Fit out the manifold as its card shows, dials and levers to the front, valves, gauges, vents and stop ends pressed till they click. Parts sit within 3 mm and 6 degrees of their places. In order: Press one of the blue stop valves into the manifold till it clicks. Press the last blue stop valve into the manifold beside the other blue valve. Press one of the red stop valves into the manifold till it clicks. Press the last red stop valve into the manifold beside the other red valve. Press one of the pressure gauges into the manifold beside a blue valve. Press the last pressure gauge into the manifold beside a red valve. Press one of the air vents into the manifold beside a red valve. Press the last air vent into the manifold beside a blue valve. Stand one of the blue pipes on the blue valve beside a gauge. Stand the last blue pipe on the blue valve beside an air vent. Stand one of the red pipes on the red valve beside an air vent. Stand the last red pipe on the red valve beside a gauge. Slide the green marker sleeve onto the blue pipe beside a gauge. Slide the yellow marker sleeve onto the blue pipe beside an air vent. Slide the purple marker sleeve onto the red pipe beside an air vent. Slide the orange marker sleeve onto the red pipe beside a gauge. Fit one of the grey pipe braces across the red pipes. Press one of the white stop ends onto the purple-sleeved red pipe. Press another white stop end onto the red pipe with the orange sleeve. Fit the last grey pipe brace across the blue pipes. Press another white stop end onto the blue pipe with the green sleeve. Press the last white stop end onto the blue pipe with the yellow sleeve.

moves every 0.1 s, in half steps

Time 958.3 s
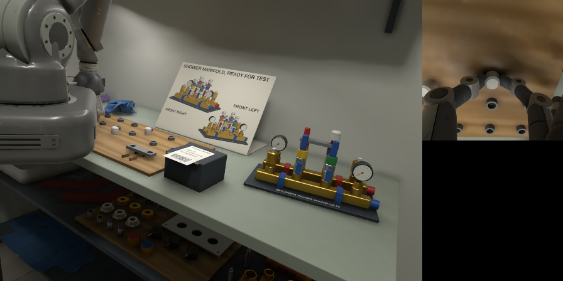C518 R397575510499600501416498554018t500478675i530614665m500519677r470616664e436438448

Ri500492505r500492506
R500496498i500492505r500492505
R509480495i500492505r500492505
R522464491i500492505r500492505
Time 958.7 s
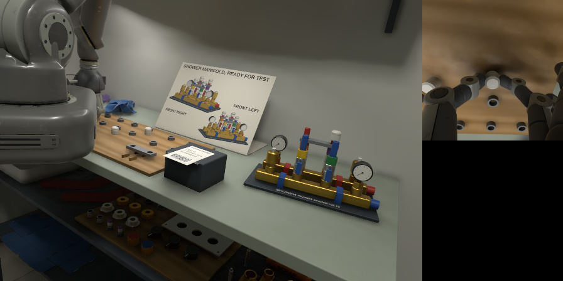C518 R399572510499600501416498554018t500478675i530605671m500519677r470606671e437437447

R550458482500504502500i500492505r500492505
R576460472500506502500i500491504r500493504
R591466466500508500500
R593470465498510500500
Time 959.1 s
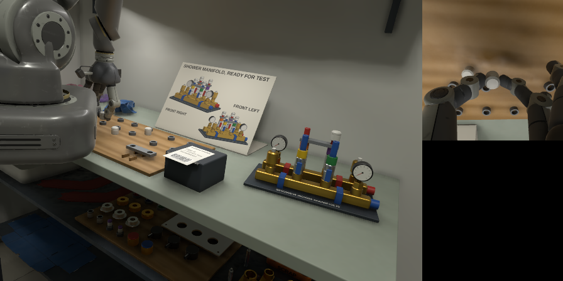C518 R415564503498600502419497558018t500478675i530595676m500519677r470599675e444429436

R593474465498510500500
R597476465498510500500
R597478465500512500500
R595478465500512500500
